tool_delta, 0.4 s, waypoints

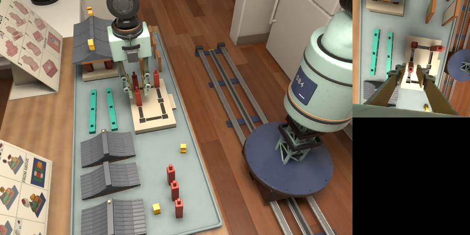R -144 665 695, 0 100 0, 97 0 23, 40. Camera 771, 0 76 65, 100 0 0

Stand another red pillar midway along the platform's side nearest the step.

R478505460500500502500
